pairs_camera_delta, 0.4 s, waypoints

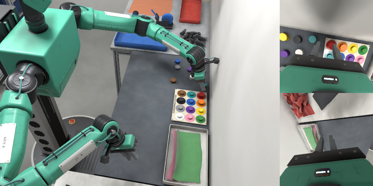R -30 253 1032, 42 65 63, -89 17 43, 20. L 341 -43 1400, 34 67 66, -18 74 -65, 43. Base. Camera 1092, 0 -66 -75

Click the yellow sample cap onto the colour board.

R: position x=+0 y=-1 z=+0 | L: position x=+32 y=-106 z=+116 rotation rx=+0.0 ry=-0.1 rz=+0.0 grip=+1 | base forward=+0 left=+0 turn_left=+0.0
